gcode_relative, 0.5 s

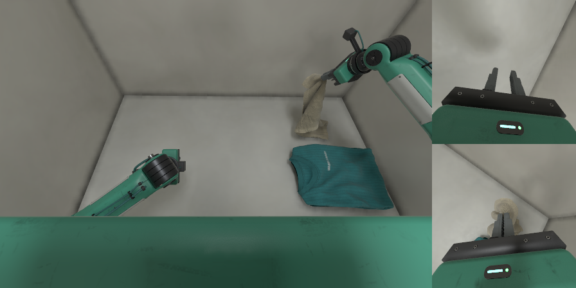R 708 -411 1192, 59 17 -79, 61 -73 30, 3. L 438 144 1011, 53 1 -85, 85 0 53, 28. Base. Head 0 57. Camera 125 -2 1638, 54 0 -84, 0 -100 0

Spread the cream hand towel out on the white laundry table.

T1 G91 G1 X-3.1 Y52.6 Z67.3 A0.9 B-4.6 C2.3 S2.6
